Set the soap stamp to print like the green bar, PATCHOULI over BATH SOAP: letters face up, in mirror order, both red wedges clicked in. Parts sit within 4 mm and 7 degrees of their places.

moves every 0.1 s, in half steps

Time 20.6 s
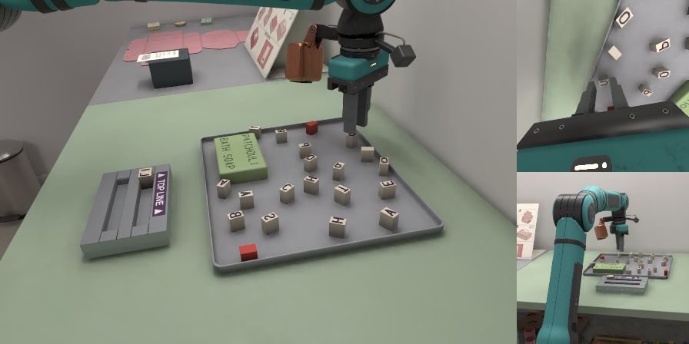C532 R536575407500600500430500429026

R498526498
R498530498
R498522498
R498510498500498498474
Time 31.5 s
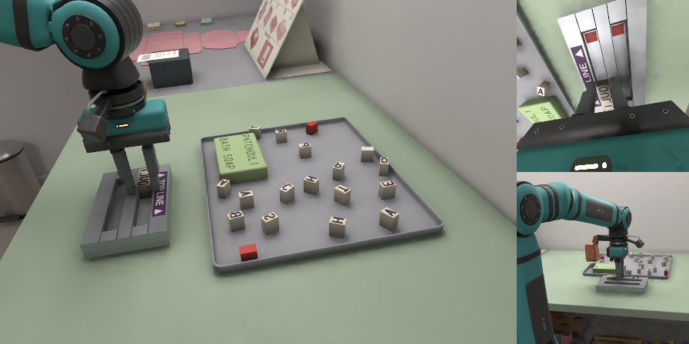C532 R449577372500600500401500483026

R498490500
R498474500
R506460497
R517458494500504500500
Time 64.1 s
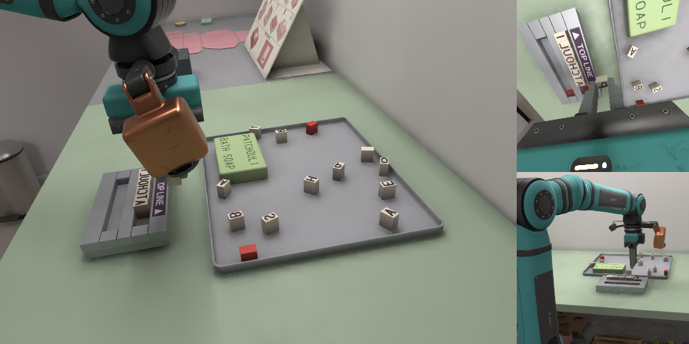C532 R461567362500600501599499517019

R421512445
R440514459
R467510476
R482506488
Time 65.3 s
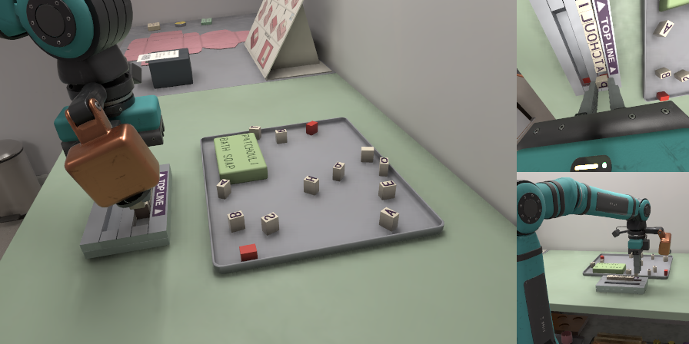C532 R452570355500600500599500517019

hold
hold
hold
R496510502
R496524502
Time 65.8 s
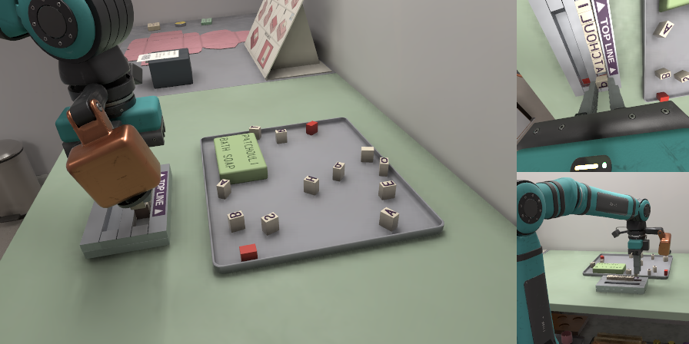C532 R452571355500600500599500517019

R496532502
R496532502
R499526504
R499520504
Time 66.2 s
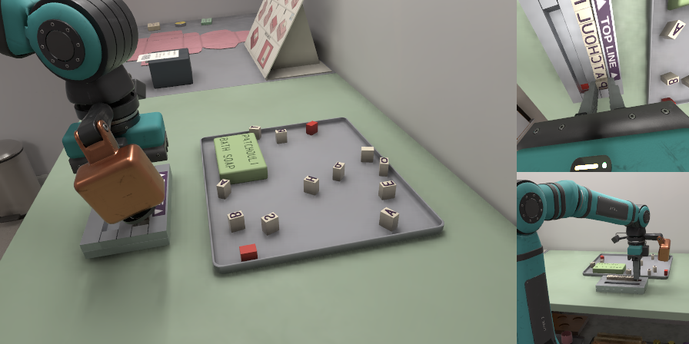C532 R452576356500600500599500517019

hold
R496504502500498500510
R498500500500498500507
R498498500
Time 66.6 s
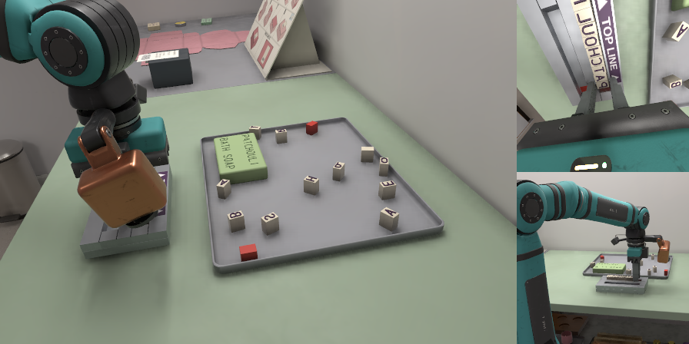C532 R452577356500600500598500518026

hold
R498494500
R498482500
R500466502
R507458509
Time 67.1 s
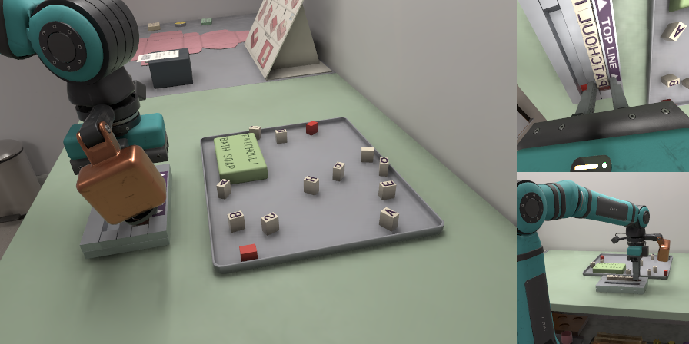C532 R452575356500600500598500518026

R519460522500496498500
R541468541500490498500
R560478563500484500500
R585486584500478500500
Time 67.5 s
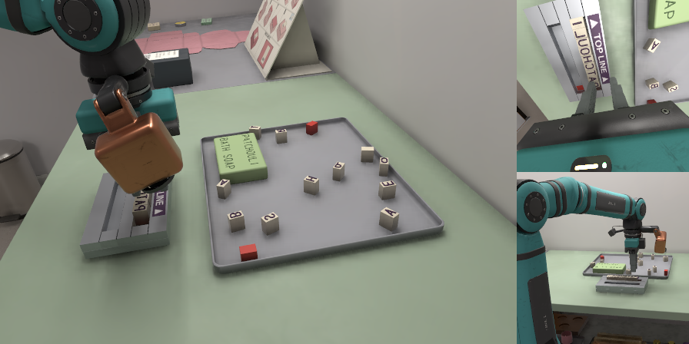C532 R457569362500600500598500522026

R599494601500474500500
R608498609500472500500
R613498613500472500500
R613498613502472500500
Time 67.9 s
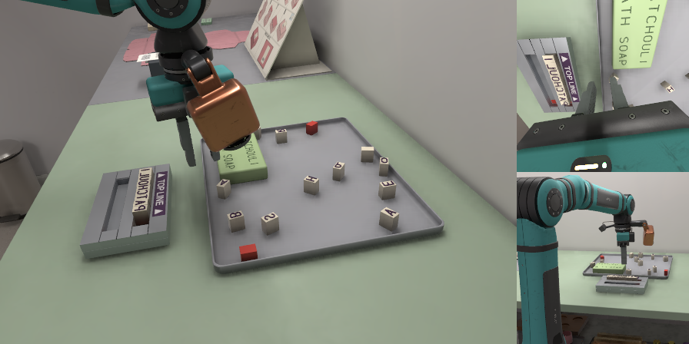C532 R475569379500600499593501537026

R613498613502470500500
R613498613502470498500
R613498613502470498500
R613500613502472498500
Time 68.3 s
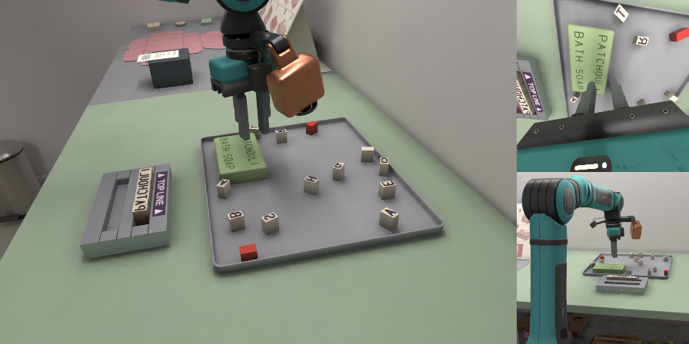C532 R494569398500600499585501552026

R613502611502472500500
R606508604502474500500
R594516591502476500500
R572524574502482498500
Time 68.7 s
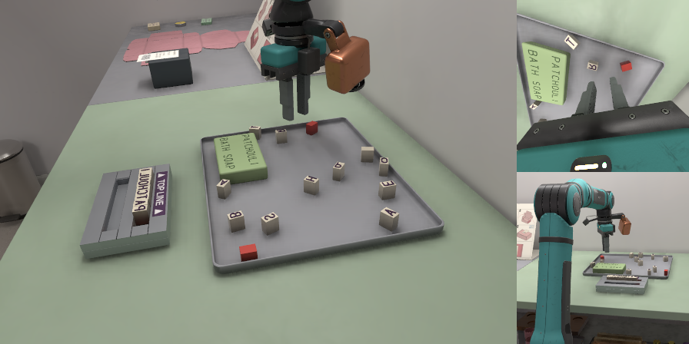C532 R512570416499600499576501565026

R553528552502486498500
R530522531
hold
hold
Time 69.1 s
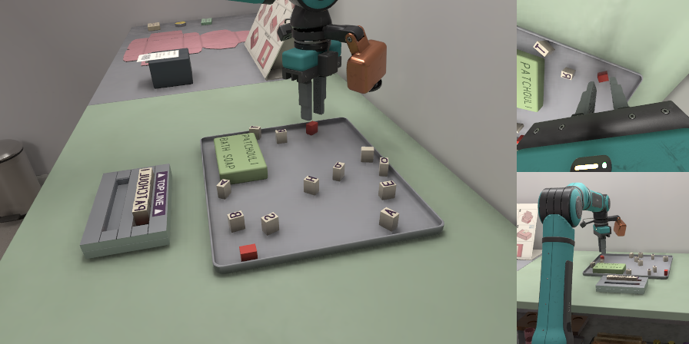C532 R519575423500600500572500569026

hold
R498496498500500500500
hold
R500502498
R500512498
R500522498
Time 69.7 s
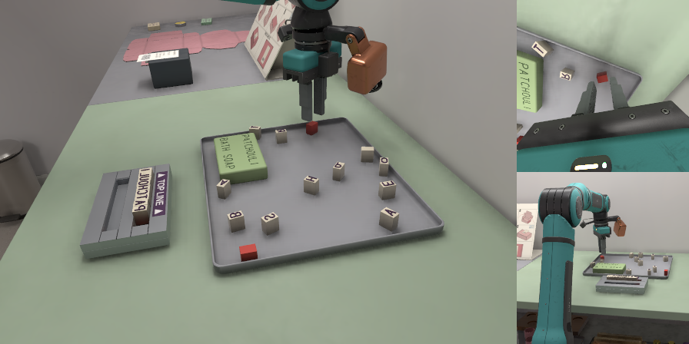C532 R519575423500600500572500569026

R498530498
R498526498
R498516498
R498506498500500500474
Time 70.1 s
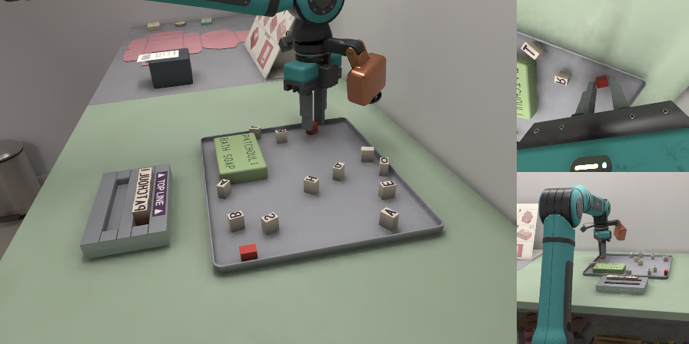C532 R519580423500600500572500569026

hold
hold
hold
R498486498
R498466498
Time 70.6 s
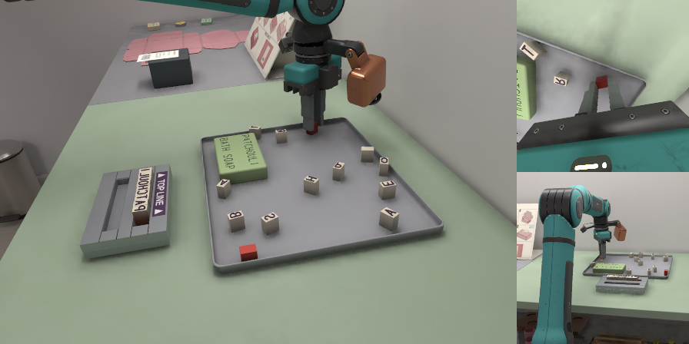C532 R519580423500600500572500569019

R493444493
R484432484500504500500
R468434466500508500500
R447448444500514500500
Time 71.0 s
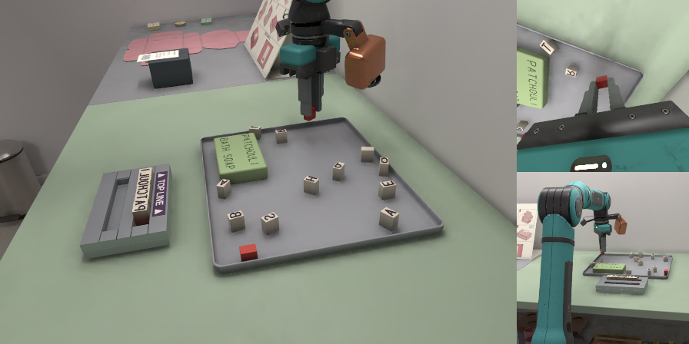C532 R517571421500600500573500568019

R424466421500518500500
R403480401500524500500
R391490389500526500500
R386496381500528500500
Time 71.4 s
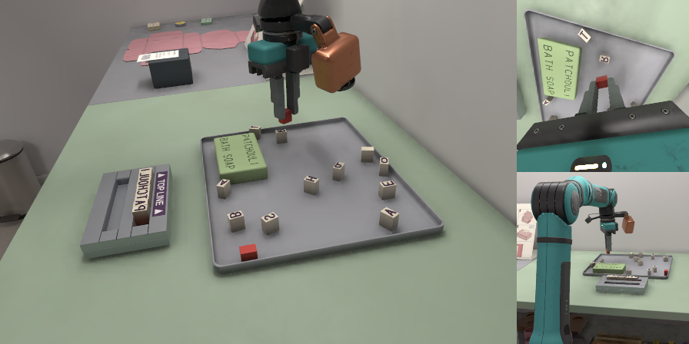C532 R503567406500600500581500558019

R384498379500528500500
R384498381498530500500
R384496381498530500500
R384496381498528500500
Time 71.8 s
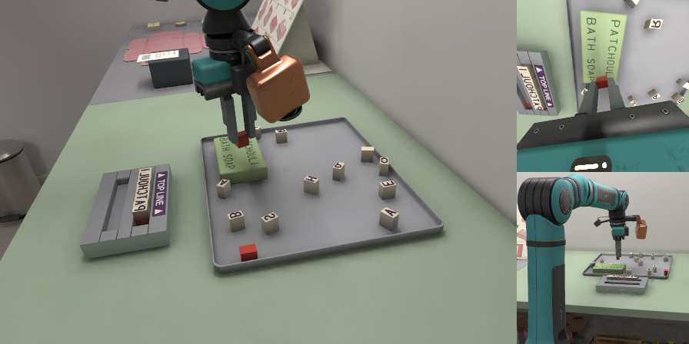C532 R484567386501600500590499544019

R384498381498528502500
R384500381498528502500
R389502387498528502500
R398504396498526500500
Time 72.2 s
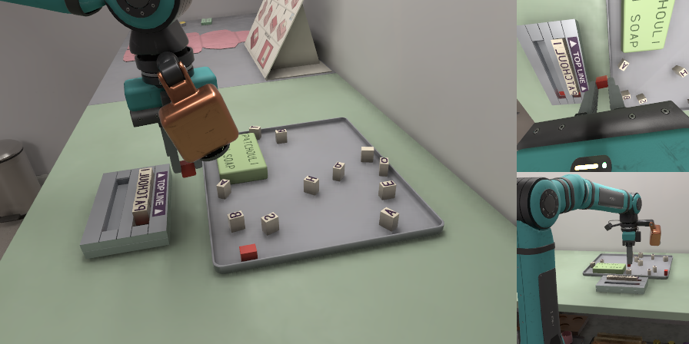C532 R466567366500600501596500528019

R414508412498522500500
R433514432498516500500
R456514455498510502500
R477508477
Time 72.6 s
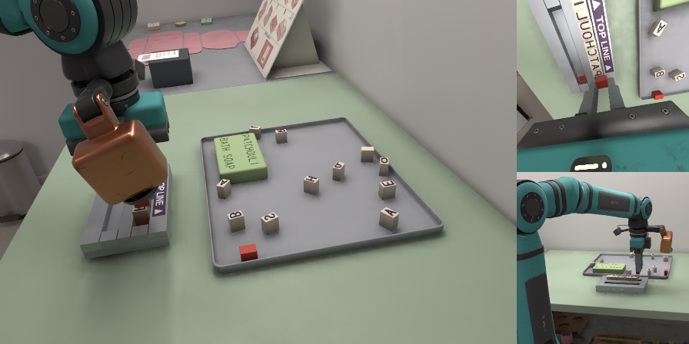C532 R453569353500600500598500518019

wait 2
R498498500
hold
R498500500
R498512502
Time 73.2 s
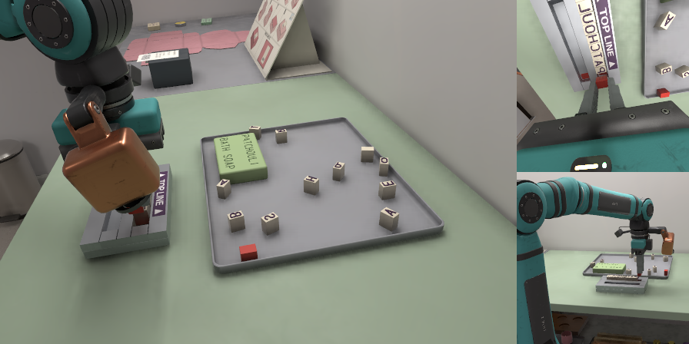C532 R452570352500600500599500517019

R498526502
R499532504
R498532502
R498524502500502498500
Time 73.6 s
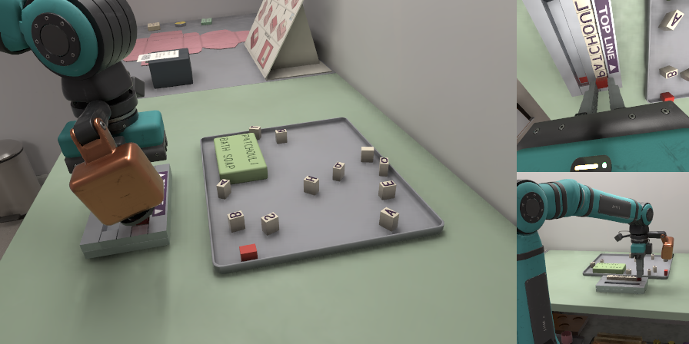C532 R452574353499600500599501517019

R498518500
R498514500
R498514500
R500514500
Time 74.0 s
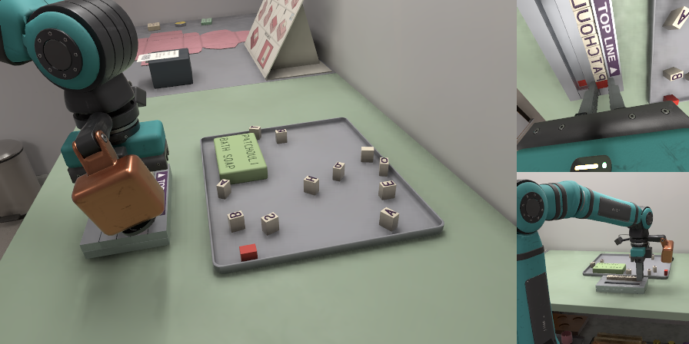C532 R452577353500600500599500516019

R500516500
R500518500
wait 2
R498506500
R498496500
hold
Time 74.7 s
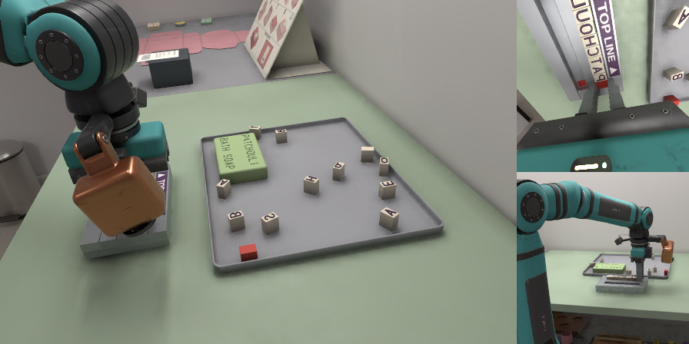C532 R452577353500600500599500516019

R498494500
hold
hold
R498494500500498500510
R498494500500498500507
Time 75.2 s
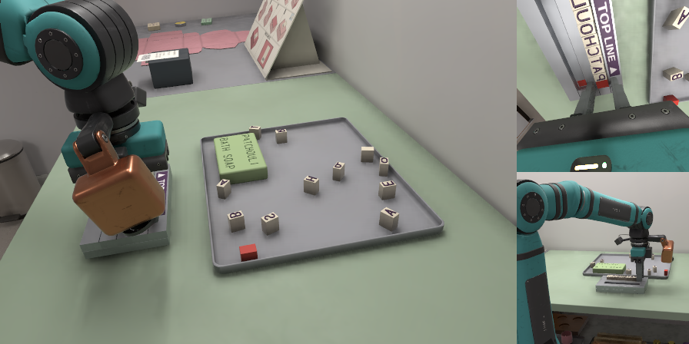C532 R452577353500600500599500517029

hold
hold
R498490502
R498476502
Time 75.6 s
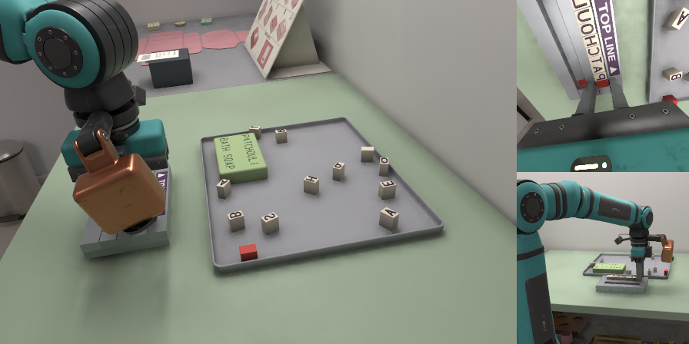C532 R452576353500600500599500517026

R502464504500498500500
R509462507500492500500
R522466517500478500500
R536476528500462500500
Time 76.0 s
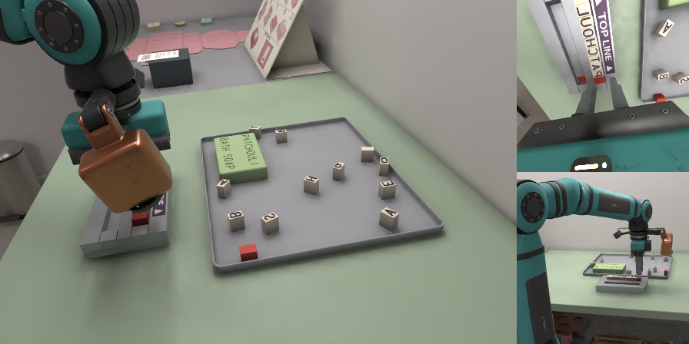C532 R455571354500600500597500524026

R552482542500446500500
R565490550500434500500
R574494557500424500500
R576500561500420500500
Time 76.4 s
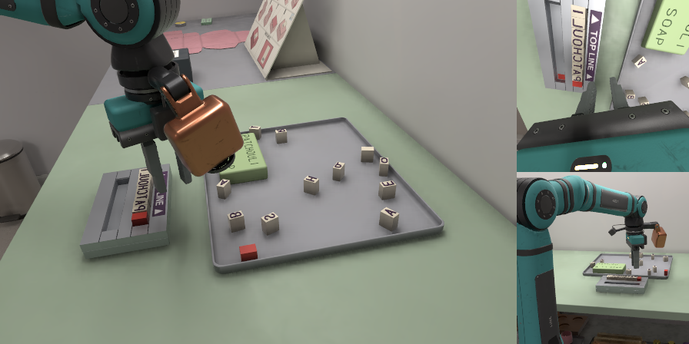C532 R466569363500600499581501559026

R574504559502422500500
R569512556502430500500
R558520545502442498500
R545528535502454498500
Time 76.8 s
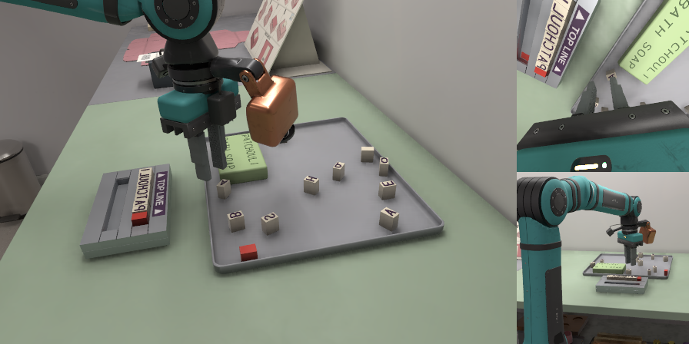C532 R477572372500600500552501586026

R527526523502470498500
R514516512500484500500
hold
R500500500
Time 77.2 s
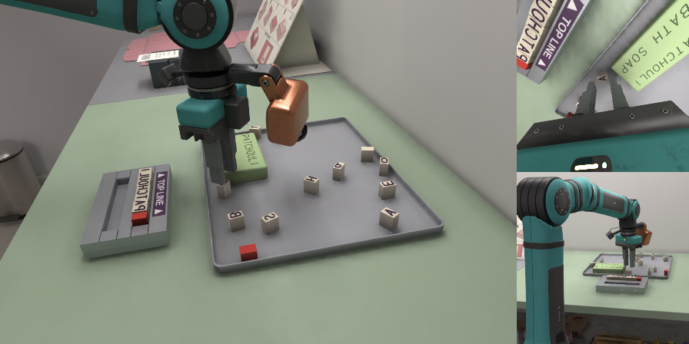C532 R480575374500600499542501591026

hold
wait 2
R498506500
R496516500500498500500
R496528500
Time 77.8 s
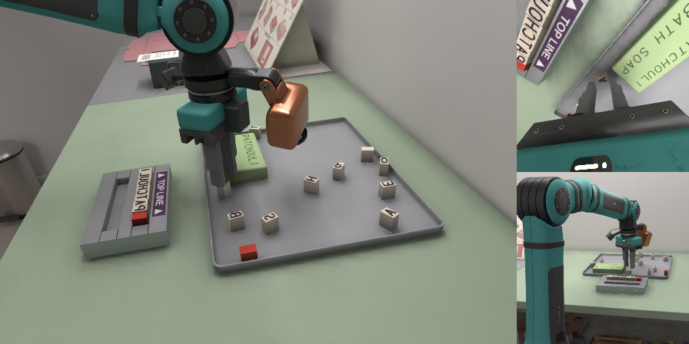C532 R480576374500600500542500591026

R498532500
R498524500
R498512500502500498474
hold
